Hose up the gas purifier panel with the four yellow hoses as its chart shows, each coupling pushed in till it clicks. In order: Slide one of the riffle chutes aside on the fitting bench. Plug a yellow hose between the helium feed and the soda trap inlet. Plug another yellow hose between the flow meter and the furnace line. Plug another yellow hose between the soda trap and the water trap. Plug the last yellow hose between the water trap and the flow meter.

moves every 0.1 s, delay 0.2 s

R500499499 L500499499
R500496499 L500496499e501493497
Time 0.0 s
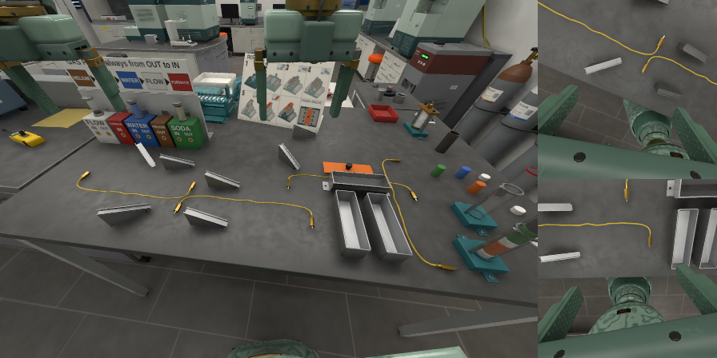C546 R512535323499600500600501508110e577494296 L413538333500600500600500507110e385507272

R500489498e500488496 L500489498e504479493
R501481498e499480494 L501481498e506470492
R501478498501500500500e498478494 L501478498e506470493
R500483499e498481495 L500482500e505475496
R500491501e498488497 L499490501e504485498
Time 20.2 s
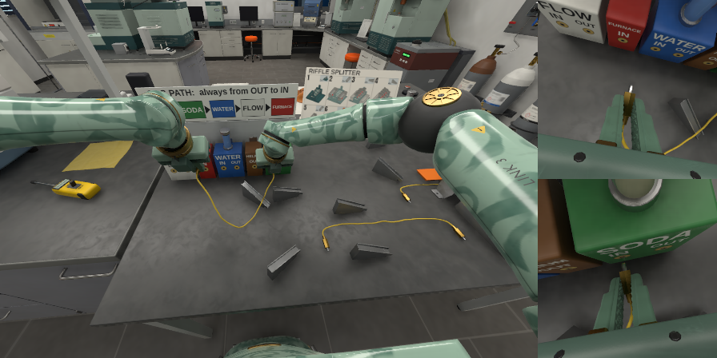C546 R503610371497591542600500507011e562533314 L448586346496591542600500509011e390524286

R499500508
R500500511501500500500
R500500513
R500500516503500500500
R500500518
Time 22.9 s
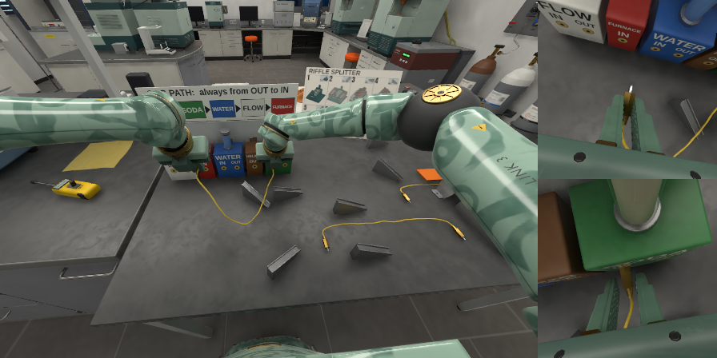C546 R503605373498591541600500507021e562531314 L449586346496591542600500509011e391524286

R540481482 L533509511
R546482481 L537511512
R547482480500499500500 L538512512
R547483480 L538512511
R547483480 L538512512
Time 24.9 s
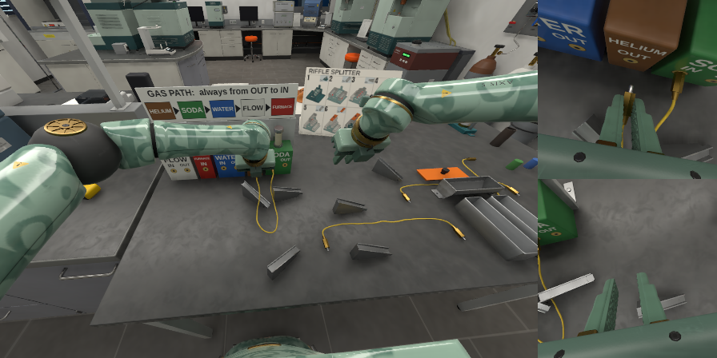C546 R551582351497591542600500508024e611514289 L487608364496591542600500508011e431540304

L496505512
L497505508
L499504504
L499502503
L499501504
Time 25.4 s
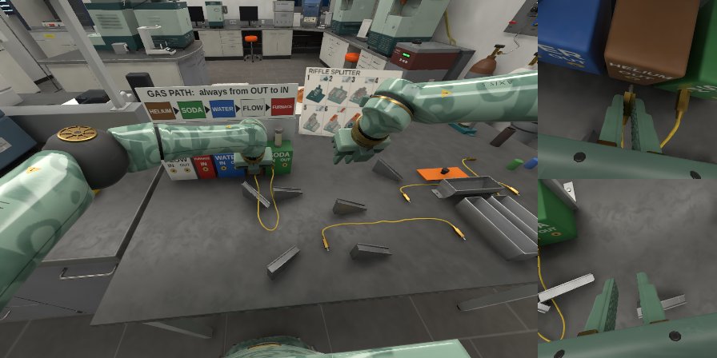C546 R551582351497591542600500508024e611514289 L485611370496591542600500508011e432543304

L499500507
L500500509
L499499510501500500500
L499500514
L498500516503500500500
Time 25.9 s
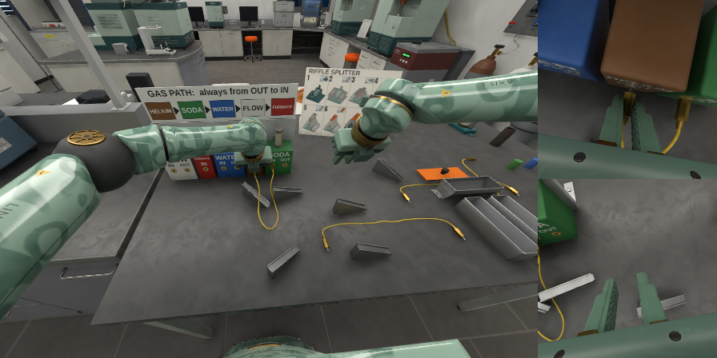C546 R551582351497591542600500508024e611515290 L485611373496591541600500508011e434544304

L498500518504500500500
hold
hold
hold
L499499510503500500500
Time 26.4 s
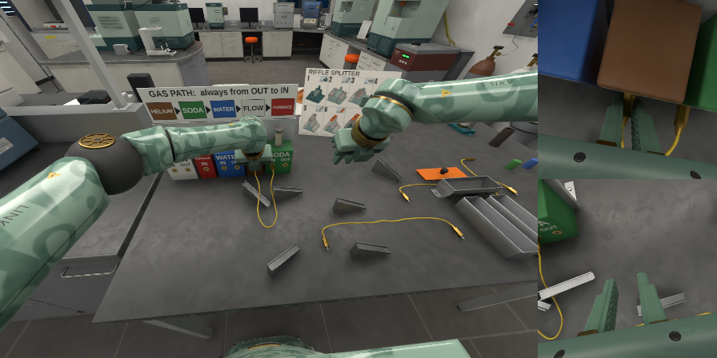C545 R551582351497590543600500508024e611515291 L485612376496591541600501508011e437546305

L499499506502500499500e497495501
L499499502501500499500
L500499499500500500500
L500499498
hold
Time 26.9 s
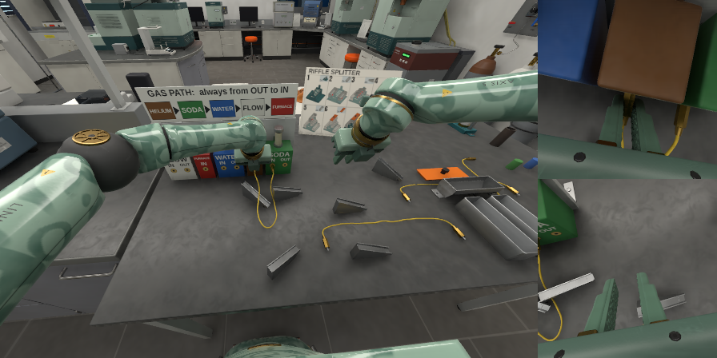C546 R551582351497591542600500508024e611514289 L484611374497591541600500507011e435544304

hold
L500499499500500500508
L500499499500500500511
hold
L500498500
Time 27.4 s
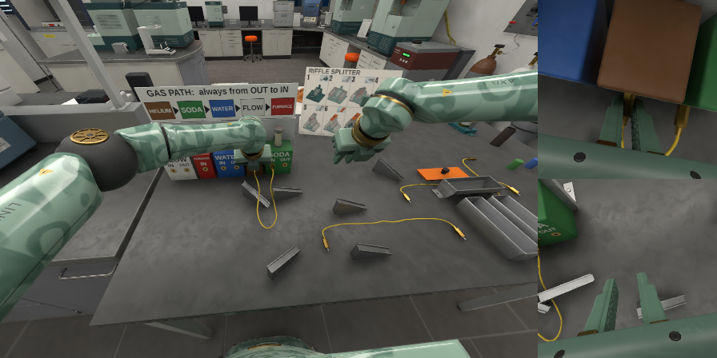C546 R551582351497591542600500508024e611514289 L484611374497591541600500507022e435544304

L500492498
L500486495500501500500
R500499498500504500500 L498480491500504500500
R500499496500510500500 L496477486500509500500
R500499493500519500500 L492479482500519500500
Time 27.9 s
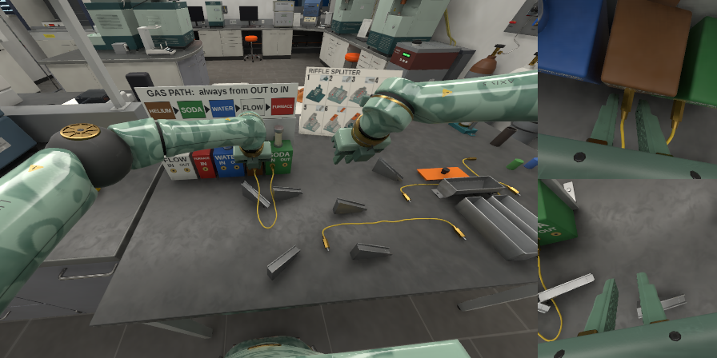C546 R551582351497591542600500507024e611514289 L484607373497591541600500506022e434542304

R500499490501529500500 L489485479500529500500
R499499488501535500500 L486489477500536500500
R499500487500538500500 L485491475500539500500
R500500485500540500500 L484491474500540500500
R500500484500540500500 L484492473500540499500
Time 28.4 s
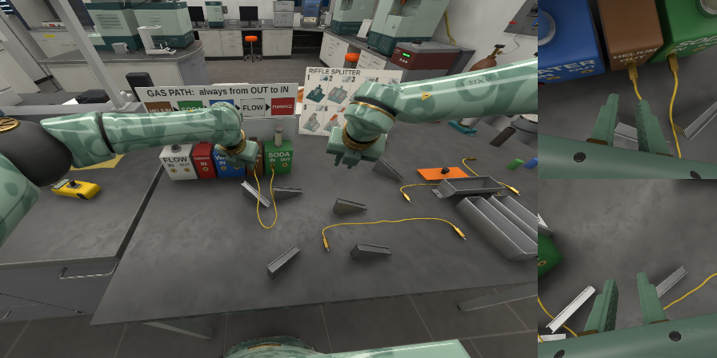C546 R551582346517591539591500459024e605511293 L479598362517591538591501458022e415538301

R499500484500540500500 L484492472500540499500
R498500484500540500500 L484492471500540500500
R498500483500539500500 L483492472500540500500
R498500483500539500500 L482492471499541500500
R497500483500539500500 L482492471499541500500
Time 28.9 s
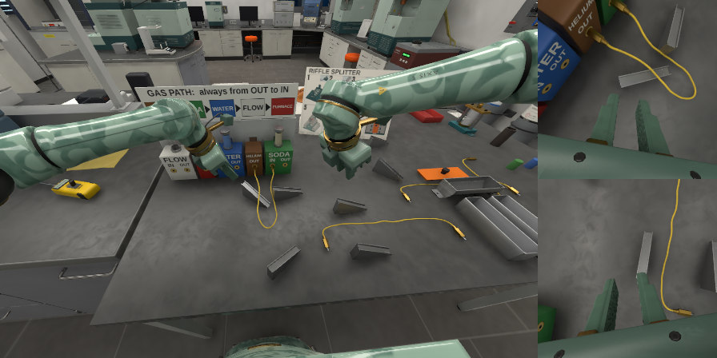C546 R550582338539591516537500407024e592509300 L471593347538591516538501407022e396542292

R496500484501540499500 L481492471499540500500
R496500483501540499500 L480492471500540500500e494497496
R495500483500539500500 L480492471500541500500e496495497
R495500483500539501500 L480492471499541500500
R494500484501540500500 L479492472499540500500
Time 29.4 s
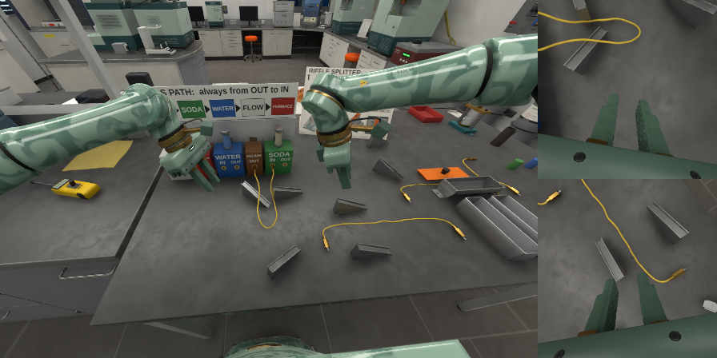C546 R548582328540590484462500407024e588513304 L460589331539591485463501407022e390543287

R494501484500540500500 L478492472499540500500
R493501484500539500500 L478492473499540500500
R493500486501538500500 L478492474499539500500
R493500487500535500500 L480492476499536500500
R495500490500526500500 L484494483500527501500
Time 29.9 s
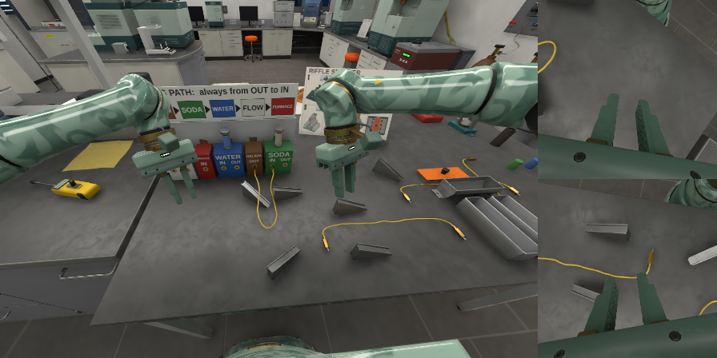C546 R544583320518591462409500459024e594522303 L448585316518591462409501458022e388541286

R497500494500516500500 L490497489500517501500e499490499
R498500497500508500500 L495499494499509500500
hold
hold
hold
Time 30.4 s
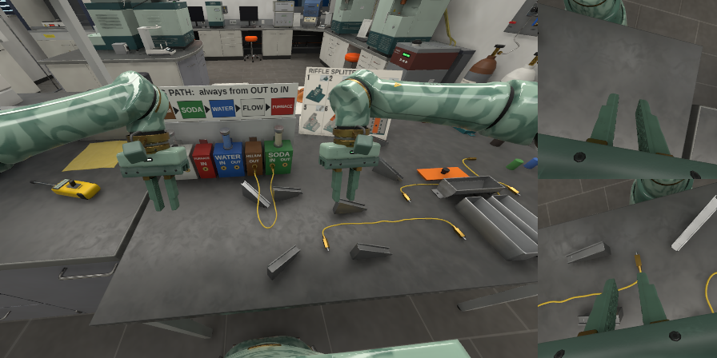C546 R542583316503591458400500493024e601528301 L442582309503591458400500493022e387537285

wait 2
B500498500
B500493500
B500486500
B500478500
B500470500
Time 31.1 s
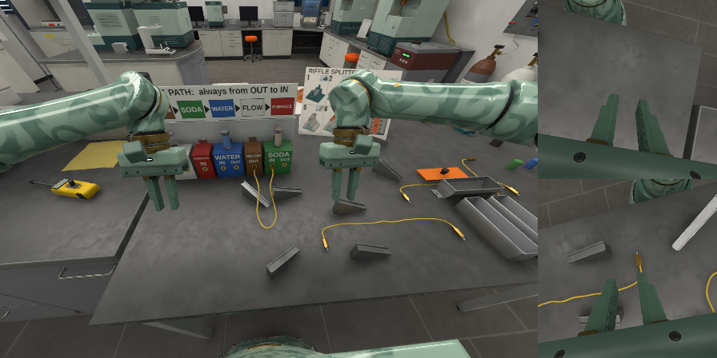C546 R543582316504591458400501493024e602528301 L442583309504591458400500493022e388537285

B500464500
B499458500
B499453500
B500449500
B500445500
